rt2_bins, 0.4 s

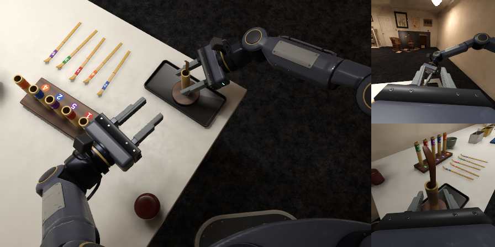R 571 240 91, -14 87 -47, 99 16 0, 50. L 418 323 277, 65 -76 -8, -76 -65 -4, 40. Camera 168 269 901, 33 -3 -94, -10 -100 0

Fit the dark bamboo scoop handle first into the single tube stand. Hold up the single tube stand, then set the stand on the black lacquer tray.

0 132 98 147 128 128 128 139 128 128 128 128 128 128 163
